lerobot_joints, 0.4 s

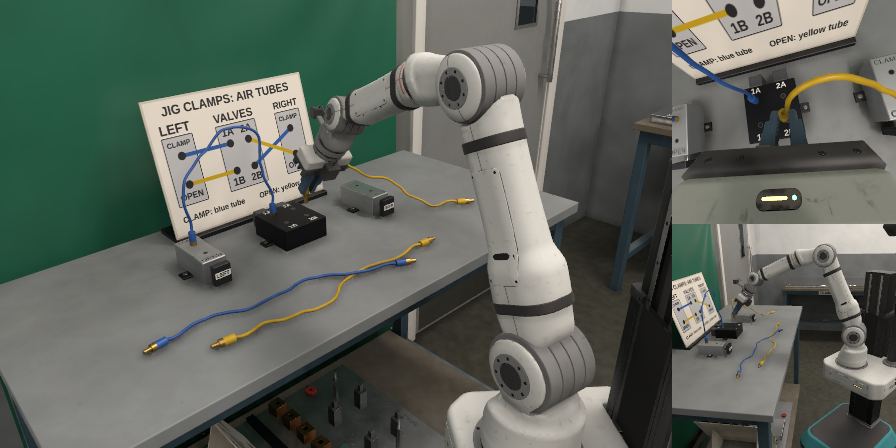R joints 60 18 96 15 32 -12, 401 -540 119, 39 -42 -82, -83 -55 -11, 13. Torso joints 344. Base. Camera 348 659 598, -1 -90 -43, -100 2 -3
{"j1.pos": 60.4, "j2.pos": 18.3, "j3.pos": 96.4, "j4.pos": 14.5, "j5.pos": 31.8, "j6.pos": -12.3, "grip.pos": 12, "t1.pos": 343.6, "forward.pos": 0.0, "left.pos": 0.0, "turn_left.pos": 0.0}

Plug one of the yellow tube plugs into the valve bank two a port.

{"j1.pos": 59.3, "j2.pos": 22.0, "j3.pos": 95.8, "j4.pos": 18.8, "j5.pos": 21.6, "j6.pos": -25.3, "grip.pos": 0, "t1.pos": 343.7, "forward.pos": -0.1, "left.pos": 0.0, "turn_left.pos": 0.0}
